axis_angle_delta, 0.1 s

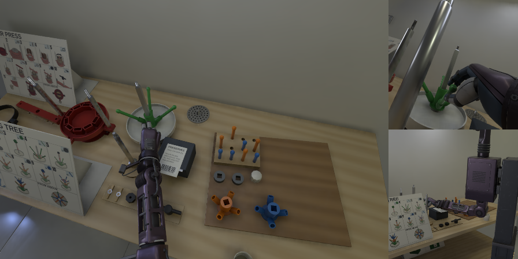R 545 -267 116, 81 11 -58, 58 -36 73, 18, tips 13 24 105, 21 55 105, 5 55 106, -9 35 48, -19 35 44. Base. Camera 78 -372 747, 56 -9 -83, -23 -97 -5

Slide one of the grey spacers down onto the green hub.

position: -0.1 0.0 0.1; gripper: 2.2; thumb: 0.0 -0.4 0.0; index: -0.1 0.3 0.0; middle: 0.0 0.3 0.0; ring: 0.1 -0.3 0.4; little: 0.0 -0.1 0.3
base: 0.0 0.0 0.0
